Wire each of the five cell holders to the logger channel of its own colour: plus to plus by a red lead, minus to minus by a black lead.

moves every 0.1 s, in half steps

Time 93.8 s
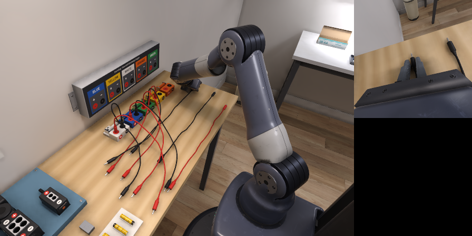C542 R529657484535571562587500451013e546562394

hold
R503504499
R503502499
R503492499496500503500
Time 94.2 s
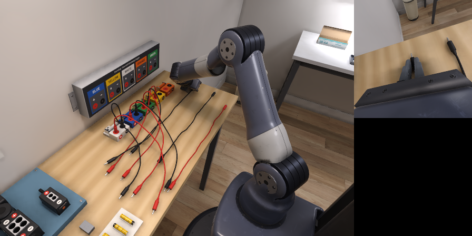C542 R529657484535571562587500451010e546562394

R503482499494502506500
R499472497490504510500
R494470494484506516500
R487470490479510521500
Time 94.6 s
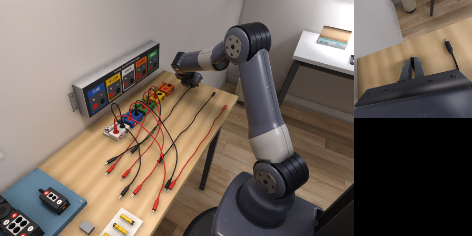C542 R528652483530579553585504447010e549560393

R477470487476510526500
R470476483475510527500
R471480482476510526500
R471484479475510525500
